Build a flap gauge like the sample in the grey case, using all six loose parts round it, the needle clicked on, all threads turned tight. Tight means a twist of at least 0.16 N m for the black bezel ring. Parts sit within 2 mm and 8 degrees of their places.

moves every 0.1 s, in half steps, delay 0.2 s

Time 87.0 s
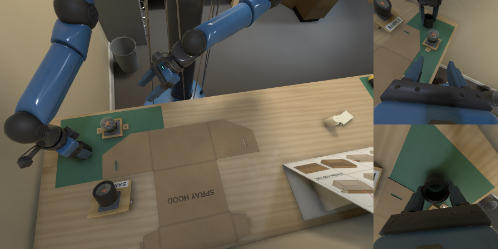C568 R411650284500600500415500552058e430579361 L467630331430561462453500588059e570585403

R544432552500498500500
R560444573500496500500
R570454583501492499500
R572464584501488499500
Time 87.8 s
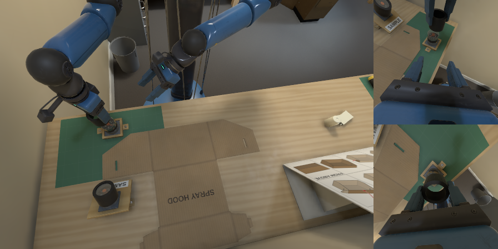C568 R434631312499600500409500542058e440589390 L467630331430560462453500588059e570585403

R515522528
R507516513
R503508503500498500500
hold
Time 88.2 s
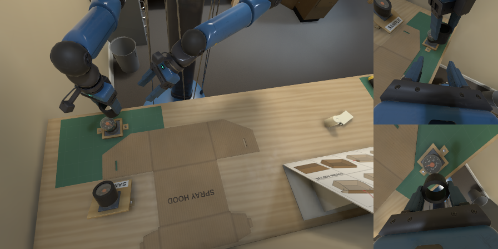C568 R438636319500600500407500537058e440590397 L467630331430560462453500588059e570585403

hold
hold
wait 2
R497500492
R492500482
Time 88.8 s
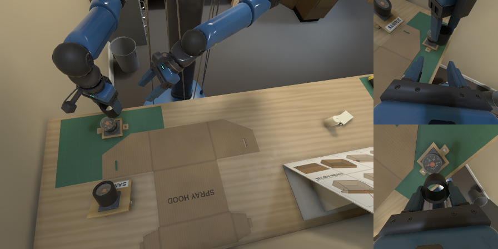C568 R438636319500600500407500536058e440590397 L467630331430560462453500588059e570585403

R488500472
R486500465
R486502465
R488504469
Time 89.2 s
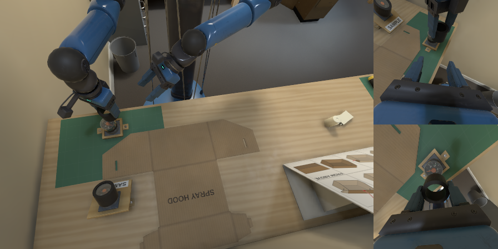C568 R435637312500600500407500536058e440589392 L467630331430561462452500588059e570585403

R492504476
R495502485
R497502492
R499502499
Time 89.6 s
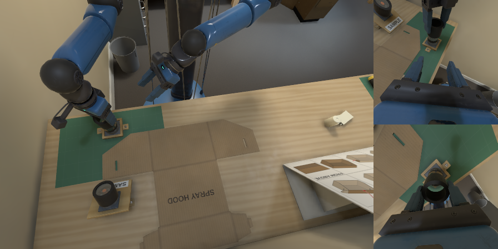C568 R434637307500600500407500536058e439589386 L467630331430561462452500588059e570585403

hold
hold
R500500500
hold
hold
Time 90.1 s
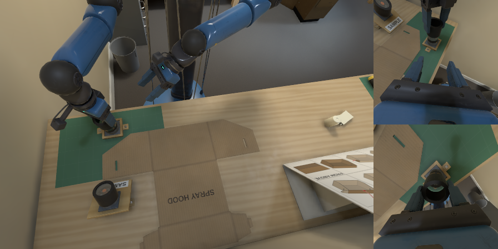C568 R433638307500600500407500536058e439589386 L467630331430560462453500588059e570585403

R500502500
R500504500
R500506500
R500504500
R500502500
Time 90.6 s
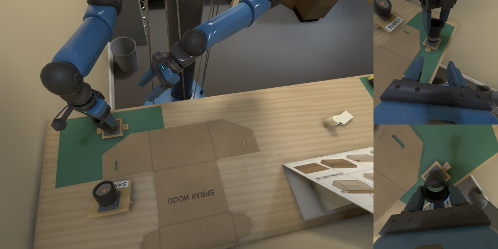C568 R433639307500600500407500536058e439589386 L467630331430560462453500588059e570585403

hold
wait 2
R500508500
R499518501
R499522501
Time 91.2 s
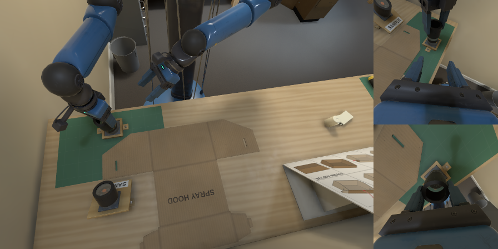C568 R433640307500600500407500536058e439589386 L467630331430560462453500588059e570585403

R500522500
R500522500
R501520501
R500514500
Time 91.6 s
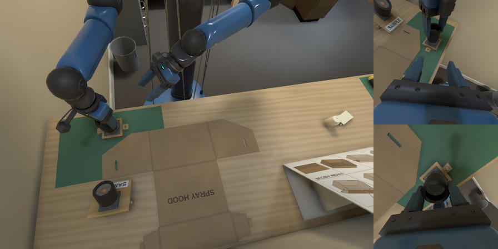C568 R433644307500600500407500536058e439589387 L467630331430561462452500588059e570585403

R500510500
R500506500
R500504500
R500502500
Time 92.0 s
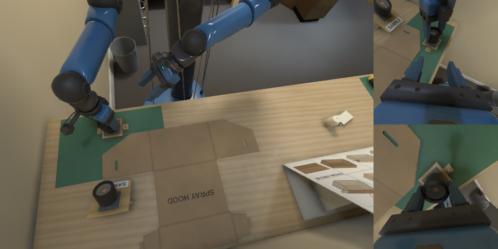C568 R433648307500600500407500536058e439589387 L467630331430560462452500588059e570585403

hold
hold
R500502500500550500507
R500502500500598500500
R500502500500614500500
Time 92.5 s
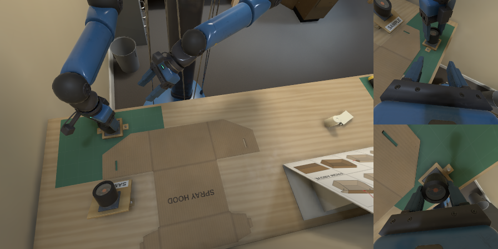C568 R433648307500600500409500541058e439589387 L467630331430560462453500588059e570585403

R500502500500616500500
R500502500500618500500
R500502500500618500500
R500502500500616500500
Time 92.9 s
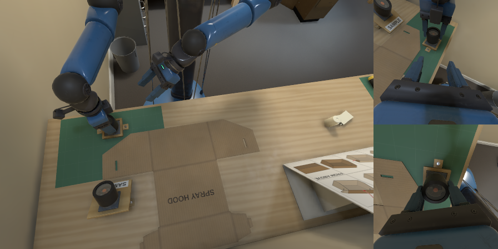C568 R433648307500600500483500598059e439589387 L467630331430560462452500588059e570585403

R500502500500616500500
R500502503500618500500
R500502503500618500500
R500502503500618500500
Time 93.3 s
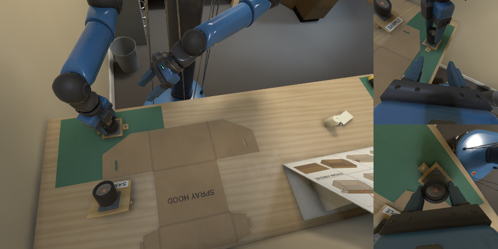C568 R433648307500600500556500583059e439589387 L467630331430560462453500588059e570585403

R500502503501616499500
R500502503501616499500
R501502501501618499500
R501502501500618500500
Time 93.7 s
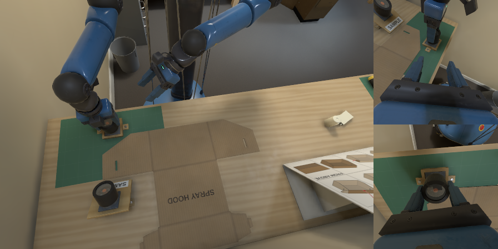C568 R433648307500600500600500497059e439589387 L467630331430561462453500588059e570585403

R501502501500616500500
R501502501501616499500
R501502501501616499500
R501502501500616500500
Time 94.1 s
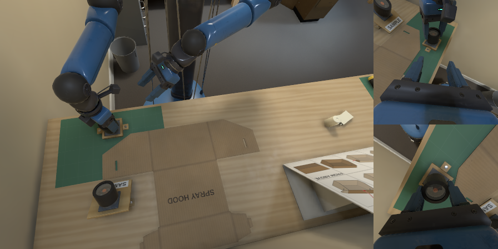C568 R433648307500600500569500428059e439589387 L467630331430561462453500588059e570585403

R501502501500616500500
R501502501500616497500
R503502500499616499500
R503502500500616500500
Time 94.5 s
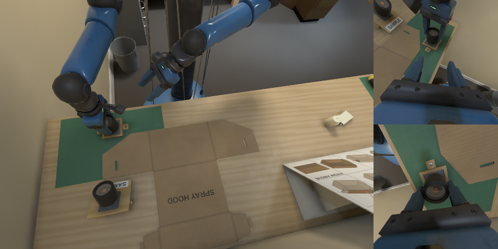C568 R433648307500600500477500403059e439589387 L467630331430560462453500588059e570585403

R503502500501616499500
R503502500500618500500
R501502499500610500500
R501502499499566499500
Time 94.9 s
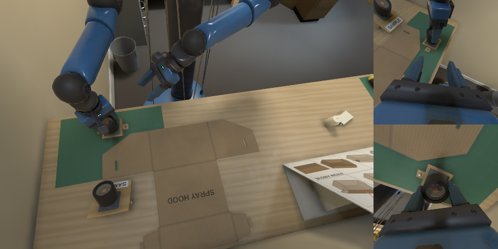C568 R433648307500600500415500447059e439589387 L467630331430560462453500588059e570585403

R501502499500522500500
hold
hold
hold
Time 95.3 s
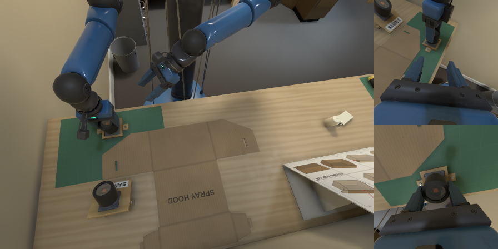C568 R433648307500600500401500485059e439589387 L467630331430560462453500588059e570585403

R500500500500500500510
hold
hold
hold
R500500500500492500500
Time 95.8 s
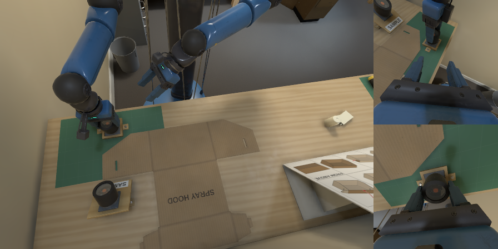C568 R433648307500600500401500485069e439589387 L467630331430560462452500588059e570585403

R500498500500450500500
R500498500500406500500
R500500500500386500500
R500500500500384500500
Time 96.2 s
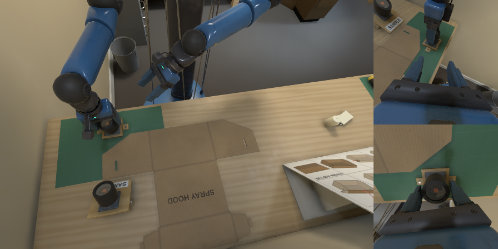C568 R433648307500600500413500450069e439589387 L467630331430560462452500588059e570585403

R500500500500382500500
R500500500500382500500
R501500501501384499500
R501500501501384499500
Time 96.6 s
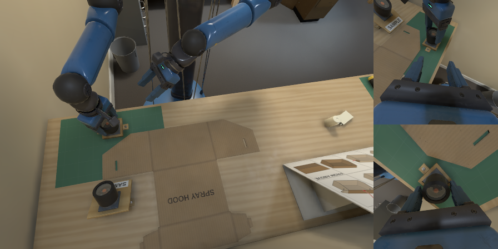C568 R433648307500600500496500400069e439589387 L467630331430560462453500588059e570585403

R500498500500382500500
R500498500500382500500
R500500500500384500500
R500500500500384500500
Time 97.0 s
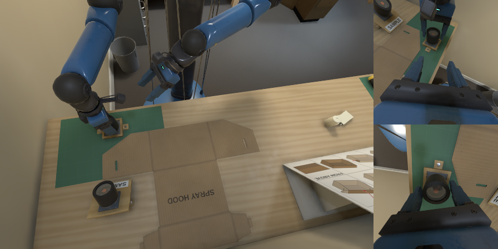C568 R433648307500600500568500427069e439589387 L467630331430560462453500588059e570585403

R500500500500382500500
R500500500500382500500
R500500500500382500500
R500500500500384500500
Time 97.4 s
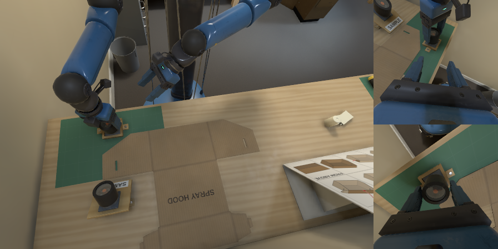C568 R433648307500600500600500507069e439589387 L467630331430560462453500588059e570585403

R500500500500384500500
R500498500500382500500
R500498500500382500500
R500500500500384500500
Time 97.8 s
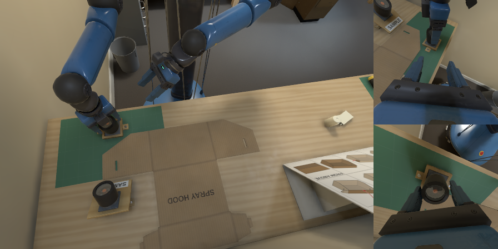C568 R433648307500600500557500583069e439589387 L467630331430560462453500588059e570585403

R500500500500384500500
R500500500500382500500
R500500500500382500500
R500500500500382500500
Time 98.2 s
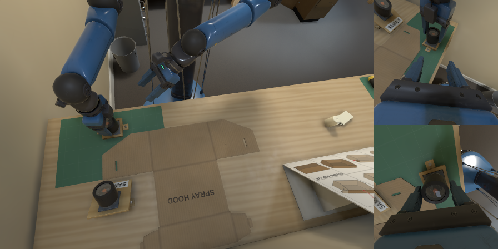C568 R433648307500600500471500596069e439589387 L467630331430560462453500588059e570585403

R500498500499384499500
R500498500499392499497
R499500501500432500500
hold
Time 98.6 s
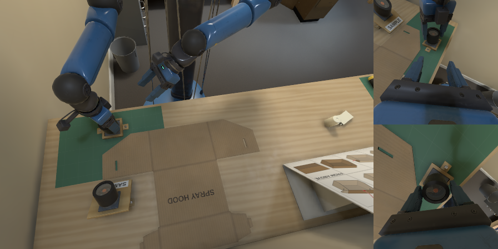C568 R433648307501600500406501534069e439589387 L467630331430560462453500588059e570585403

R500500500500496500497
hold
R500500500500502500497
hold
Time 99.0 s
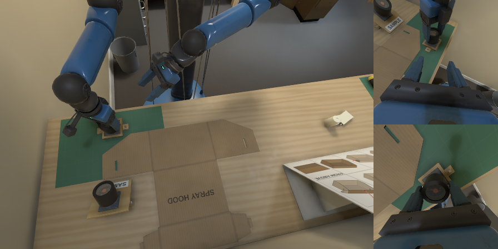C568 R433648307500600500404500529060e439589387 L467630331430560462453500588059e570585403

R500498500500500500497
hold
R500498500500500500497
hold
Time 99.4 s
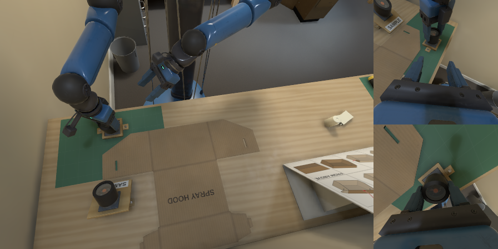C568 R433648307500600500405500530059e439589387 L467630331430561462453500588059e570585403

hold
R500498500500508500500
R500500500500550500500
R500500500500594500500
R500500500500614500500
R500500500500616500500
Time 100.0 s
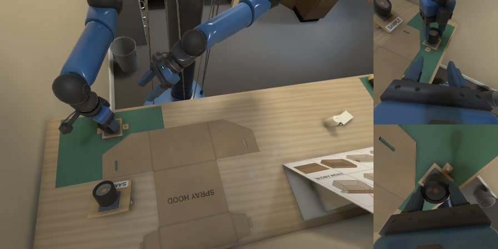C568 R433648307501600500429500571059e439589387 L467630331430560462453500588059e570585403

R500500500500616500500
R500500500500618500500
R500500500501618501500
R501500501501616501500
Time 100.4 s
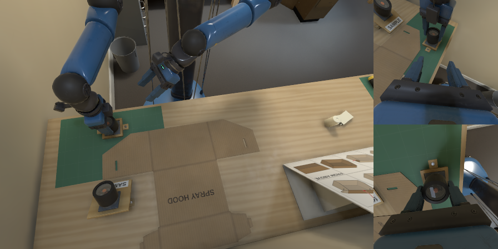C568 R433648307500600500511500599059e439589387 L467630331430560462452500588059e570585403

R500500503500618500500
R500500503501618499500
R500500503501618499500
R501500501500616500500
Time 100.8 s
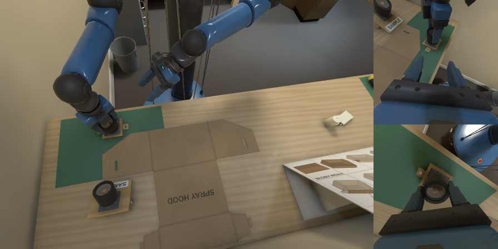C568 R433648307500600500578500562059e439589387 L467630331430561462453500588059e570585403

R501500501500616500500
R501500501501618499500
R501500501501618499500
R501500501501616499500
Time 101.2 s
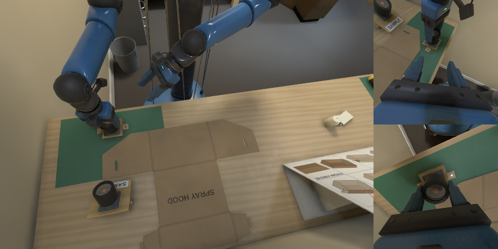C568 R433649307500600500597500478059e439589387 L467630331430561462453500588059e570585403

R501500501501618499500
R501500501500618500500
R501500501500616500500
R503500500499616499500
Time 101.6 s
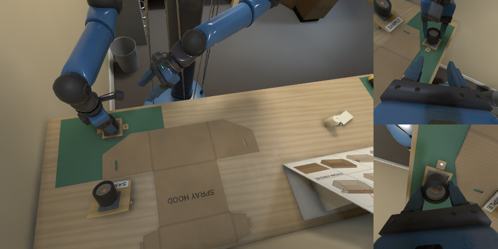C568 R433649307499600500544500410059e439589387 L467630331430561462453500588059e570585403

R503500500499618499500
R501500499500618497500
R501500499500616497500
R501500499500618500500
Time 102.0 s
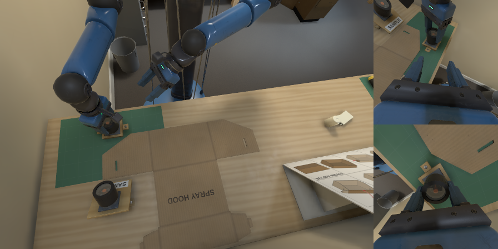C568 R433649307500600500457500410059e439589387 L467630331430561462453500588059e570585403

R503500500500618500500
R501500499500608500500
R500500500500568500500
hold
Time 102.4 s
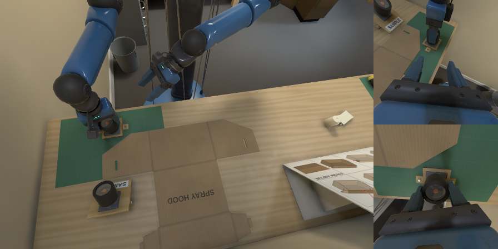C568 R433649307500600500402500481059e439589387 L467630331430561462452500588059e570585403

hold
R500500500500500500500
hold
hold
hold
R500500500500500500509
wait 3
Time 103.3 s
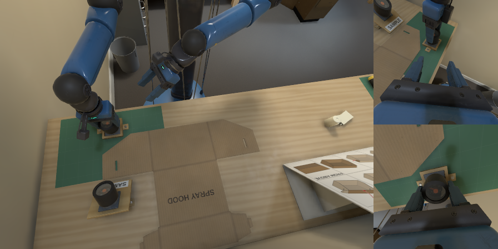C568 R433649307500600500401500485059e439589387 L467630331430560462453500588059e570585403

R500500500500492500500
R500498500500450500500
R500498500500406500500
R500500500500386500500
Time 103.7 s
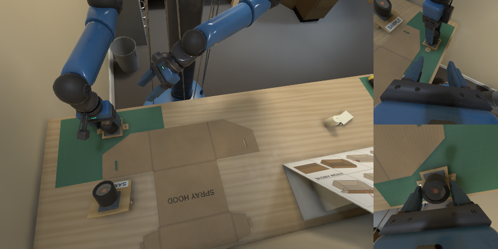C568 R433649307500600500403500477068e439589387 L467630331430560462453500588059e570585403

R500500500500384500500
R500500500500382500500
R500500500500382500500
R500500500500384500500
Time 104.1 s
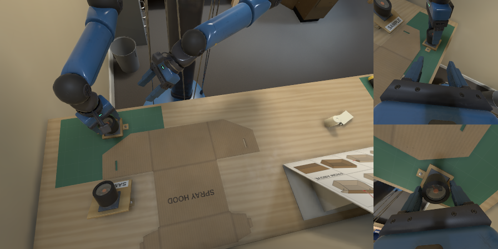C568 R433649307500600500453500412068e439589387 L467630331430560462453500588059e570585403

R500498500500384500500
R501498501500382500500
R501500501500382500500
R500500500500384500500
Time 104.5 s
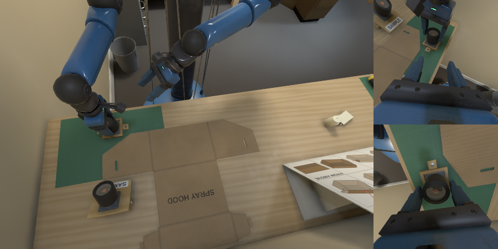C568 R433649307500600500540500408068e439589387 L467630331430560462453500588059e570585403

R500500500500384500500
R500500500500382500500
R500500500500382500500
R500500500500384500500
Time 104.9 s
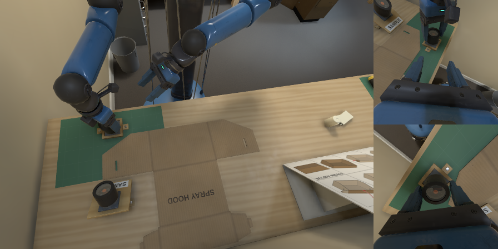C568 R433649307500600500599500485068e439589387 L467630331430560462453500588059e570585403

R500500500500384500500
R500498500500382500500
R500498500500382500500
R500500500500384500500
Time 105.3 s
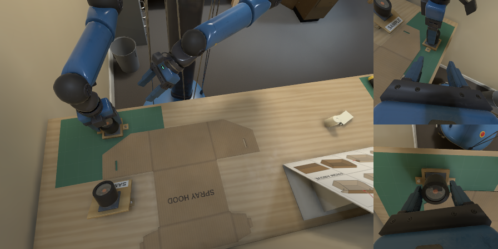C568 R433649307500600500573500568068e439589387 L467630331430560462453500588059e570585403

R500500500500384500500
R500500500500384500500
R500500500500382500500
R500500500500382500500
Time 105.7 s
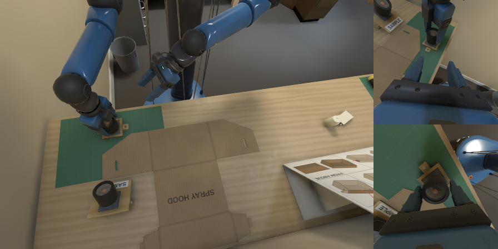C568 R433649307500600500504500600068e439589387 L467630331430560462453500588059e570585403

R500498500499382499500
R500498500499382499500
R499500501499392501497
R499500501499434501500
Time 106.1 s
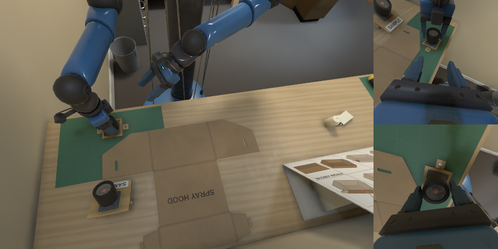C568 R433649307501600500424500565068e439589387 L467630331430560462453500588059e570585403

R500500500500478500500
hold
R500500500500500500500
R500500500500500500497
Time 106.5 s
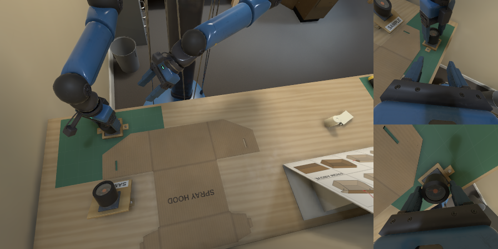C568 R433649307500600500405500530065e439589387 L467630331430560462453500588059e570585403

hold
R500498500500500500497
hold
R500498500500500500497
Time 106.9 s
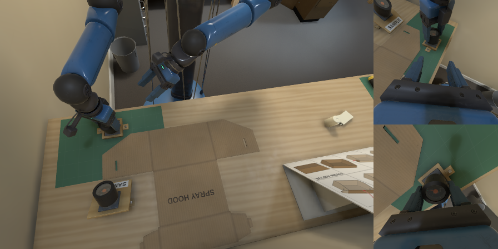C568 R433649307500600500405500530060e439589387 L467630331430560462453500588059e570585403

hold
hold
R501498501500508500497
R501500501500550500500
R500500500500594500500
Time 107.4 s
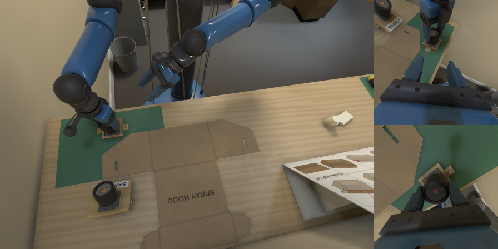C568 R433649307500600500405500530059e439589387 L467630331430561462453500588059e570585403

R500500500500614500500
R500500500500618500500
R501500501500618500500
R501500501500616500500
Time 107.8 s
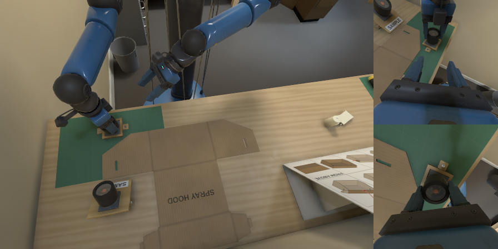C568 R433649307500600500447500585059e439589387 L467630331430560462453500588059e570585403

R501500501500616500500
R501500501500618500500
R501500501501618499500
R501500501501616499500
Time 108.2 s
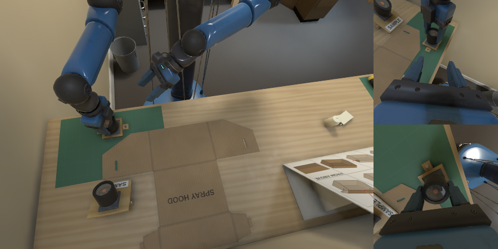C568 R433649307500600500533500594059e439589387 L467630331430561462453500588059e570585403

R501500501500616500500
R501500501500618500500
R501500501501618499500
R501500501501618499500
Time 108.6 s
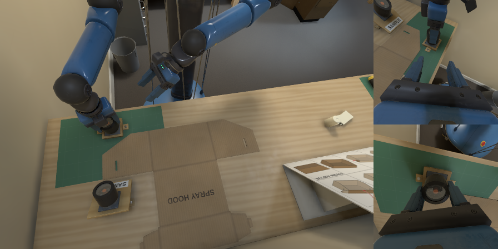C568 R433649307500600500597501523059e439589387 L467630331430561462453500588059e570585403

R501500501500618500500
R501500501500618500500
R501500501501616499500
R501500501500616497500
